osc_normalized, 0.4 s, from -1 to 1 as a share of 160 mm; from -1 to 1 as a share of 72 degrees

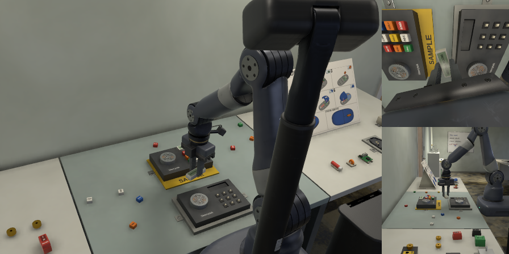R 423 37 84, 0 1 -100, -96 -28 0, 23. Base. Camera -398 534 869, 73 -42 -54, -47 -88 5

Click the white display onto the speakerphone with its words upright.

[-0.309, -0.315, -0.098, -0.005, -0.002, -0.192, 1.00, 0.000, 0.000, 0.000]
